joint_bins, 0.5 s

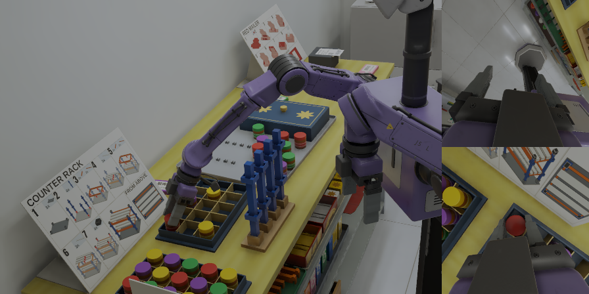R joints 124 -14 -7 76 41 -25 -20, 696 -181 64, 49 6 -87, 14 -99 0, 41. L joints 169 71 52 120 7 -145 105, 333 302 347, 0 0 -100, -1 -100 0, 94. Torso joints 739. Base. Camera 739 1169 1035, -14 -86 -49, -97 21 -11

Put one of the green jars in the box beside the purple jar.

126 129 128 127 128 128 128 153 128 128 128 128 128 128 128 255 128 128 128 128
